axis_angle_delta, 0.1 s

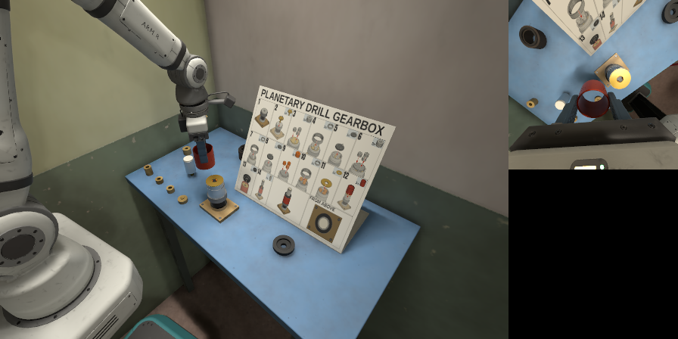R 479 -36 164, 1 0 -100, -75 -66 -1, 54. Base. Camera 35 -482 593, 66 42 -63, 51 -86 -3

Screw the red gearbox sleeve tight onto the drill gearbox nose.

position: -2.1 -3.7 0.9; rotation: -0.04 0.03 1.00 9.0; gripper: 5.1
base: 0.0 0.0 0.0
